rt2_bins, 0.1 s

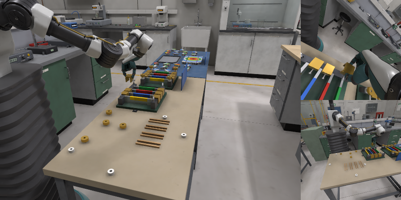R 405 -498 976, -1 0 -100, 34 94 -1, 18, tips 16 24 124, 15 69 125, 6 45 63, -10 43 56, -22 41 51. Base. Camera -790 -655 1381, 90 3 -43, 2 -100 -1

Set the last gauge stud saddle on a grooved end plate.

0 126 127 122 128 128 130 249 128 128 128 128 128 128 128 128 128 128 128 128 128 128 128 128 128 128
